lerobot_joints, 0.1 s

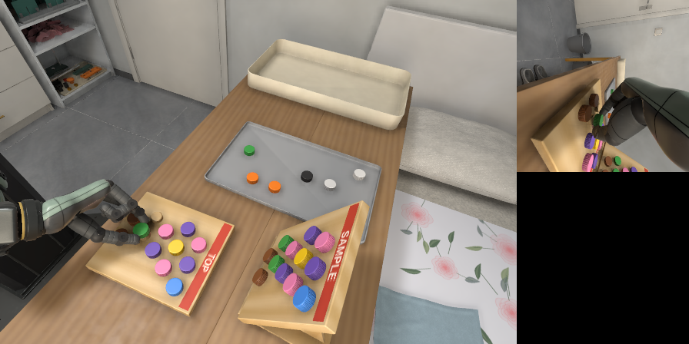R joints 21 -11 136 59 -99 -115, 451 69 53, 73 19 -66, -22 97 3, 14, tips 20 33 149, 21 78 150, 8 54 76, -14 51 67. Torso joints 492. Base. Camera 768 -104 574, -21 61 -76, 92 39 5
{"j1.pos": 20.6, "j2.pos": -11.1, "j3.pos": 136.2, "j4.pos": 59.1, "j5.pos": -99.2, "j6.pos": -115.4, "grip.pos": 12, "thumb_x.pos": 20.0, "thumb_y.pos": 33.0, "thumb_z.pos": 148.8, "index_x.pos": 21.0, "index_y.pos": 78.1, "index_z.pos": 150.1, "middle_x.pos": 8.5, "middle_y.pos": 54.0, "middle_z.pos": 76.0, "ring_x.pos": -13.5, "ring_y.pos": 51.5, "ring_z.pos": 67.3, "t1.pos": 492.2, "forward.pos": 0.0, "left.pos": 0.0, "turn_left.pos": 0.0}

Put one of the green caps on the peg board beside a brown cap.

{"j1.pos": 20.5, "j2.pos": -11.1, "j3.pos": 136.2, "j4.pos": 59.0, "j5.pos": -99.1, "j6.pos": -115.4, "grip.pos": 0, "thumb_x.pos": 20.0, "thumb_y.pos": 38.0, "thumb_z.pos": 147.8, "index_x.pos": 21.8, "index_y.pos": 72.5, "index_z.pos": 149.0, "middle_x.pos": 8.5, "middle_y.pos": 54.0, "middle_z.pos": 77.0, "ring_x.pos": -13.6, "ring_y.pos": 51.4, "ring_z.pos": 67.9, "t1.pos": 492.2, "forward.pos": 0.0, "left.pos": 0.0, "turn_left.pos": 0.0}
